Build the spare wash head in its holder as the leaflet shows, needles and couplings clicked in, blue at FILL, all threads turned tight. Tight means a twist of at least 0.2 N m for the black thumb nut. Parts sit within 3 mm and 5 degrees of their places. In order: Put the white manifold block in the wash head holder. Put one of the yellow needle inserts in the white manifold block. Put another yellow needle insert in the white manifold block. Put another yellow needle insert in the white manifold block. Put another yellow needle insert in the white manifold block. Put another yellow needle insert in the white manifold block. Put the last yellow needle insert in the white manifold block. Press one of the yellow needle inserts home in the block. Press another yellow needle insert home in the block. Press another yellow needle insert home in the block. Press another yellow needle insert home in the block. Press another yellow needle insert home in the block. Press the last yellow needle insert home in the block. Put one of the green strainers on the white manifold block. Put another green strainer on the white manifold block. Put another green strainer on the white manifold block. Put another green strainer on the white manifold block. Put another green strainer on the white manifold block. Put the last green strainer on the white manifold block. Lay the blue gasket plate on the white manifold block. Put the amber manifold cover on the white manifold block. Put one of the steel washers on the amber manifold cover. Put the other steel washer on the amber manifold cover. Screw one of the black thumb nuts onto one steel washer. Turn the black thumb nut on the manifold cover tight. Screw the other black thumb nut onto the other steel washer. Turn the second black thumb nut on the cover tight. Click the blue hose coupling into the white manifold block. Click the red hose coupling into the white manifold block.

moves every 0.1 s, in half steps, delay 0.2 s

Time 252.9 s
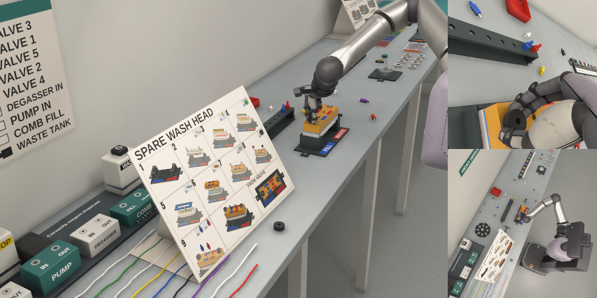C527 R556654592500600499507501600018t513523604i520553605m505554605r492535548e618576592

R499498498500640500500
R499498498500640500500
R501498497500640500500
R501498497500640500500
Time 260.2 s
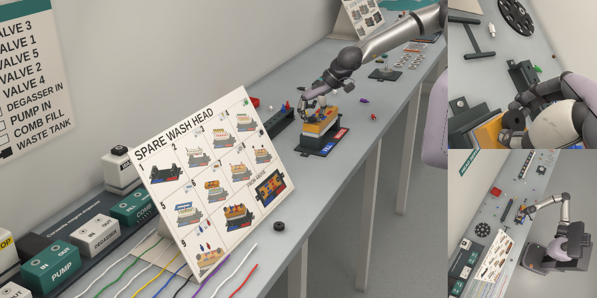C527 R557654591500600500401500517020t513522604i520554605m506555605r492534555e649583597

Rt501515496i499492498m499493498
R500498500500502500500t501511497i499494498m500495498
R500500500500522500500r500500498
R500500500500546500500t500510497r500500498e490502502
R499500498500582500500t500511497i499493498m500494498r500500498
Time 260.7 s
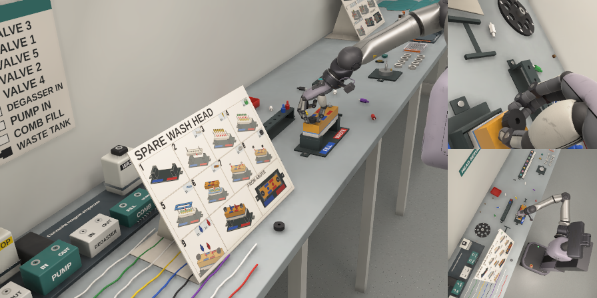C527 R557654591500600500402500520018t513523604i520553605m505555605r492534552e649582597

R499500498500610500500t500510498r500500498e440484500
R497498499502630499500t501511497r500500498
R497498499503638501500t502513496i498492498m499493498r500500498
R497498499503640501500t502515495m499492497r500501498
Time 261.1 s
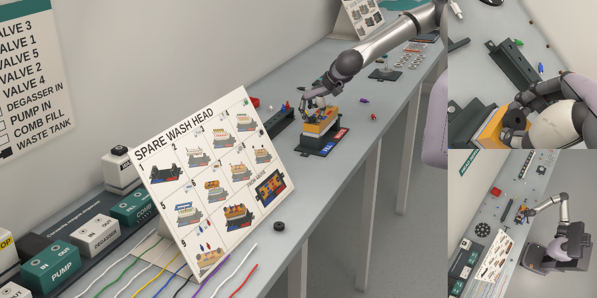C527 R557654591501600499419501559018t512524604i521553605m506555605r492534550e645581597

R498500501503640503500
R500500500503640501500
R499498498503640501500r500501499e395506468
R499498498502640499500
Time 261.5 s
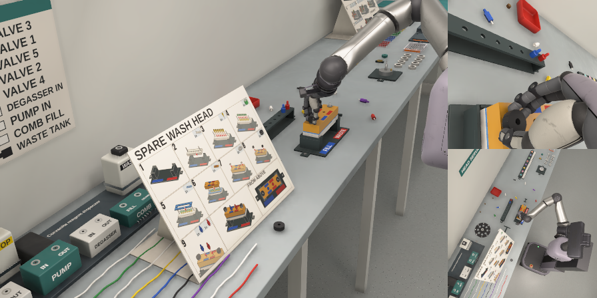C527 R556654592500600499494501600018t512523604i520552605m505554604r492535548e621575592

R499500498500640500500
R499500498500638500500
R501498497500638500500
R501498497500638500500
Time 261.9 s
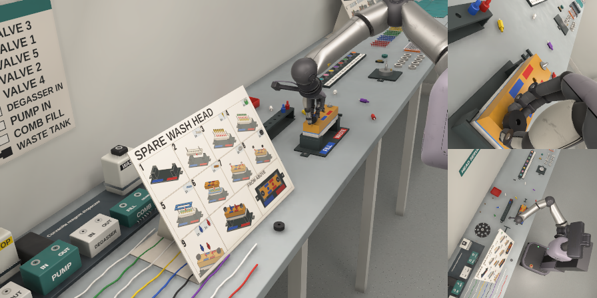C527 R556654592500600500567501574017t511523604i520552605m505554605r492536547e607578588

R499498498500638500500
R499500498500640500500
R499500498499640498500
R499500498500640500500
